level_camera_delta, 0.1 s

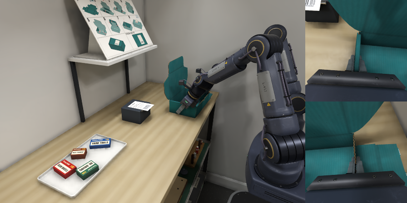R 252 505 1170, -51 81 29, 50 0 87, 2. L 139 507 976, -47 84 28, 50 -1 87, 10. Base. Camera 528, -1 42 91, 100 1 0

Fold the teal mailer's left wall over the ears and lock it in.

R514483493500500500539 L500497502503500505503 B500500500
